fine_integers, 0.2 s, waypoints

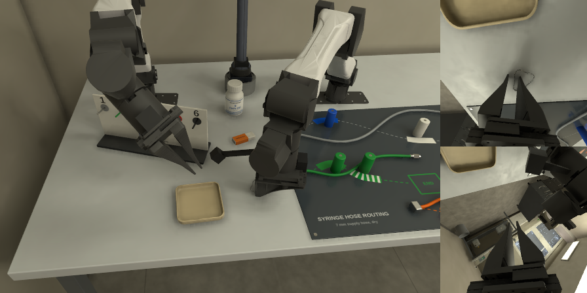R 521 -124 171, 48 65 -59, -49 75 44, 12. L 443 11 12, 0 5 -100, -98 20 2, 20. Camera 902 -90 566, -74 2 -67, 2 100 1
52128,-12370,17100,-4227,22942,8173,1178,44260,1101,1239,-19614,24137,706,1993

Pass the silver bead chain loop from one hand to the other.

52132,-12372,17109,-4224,22949,8175,1177,44258,1105,1245,-19610,24125,640,2000
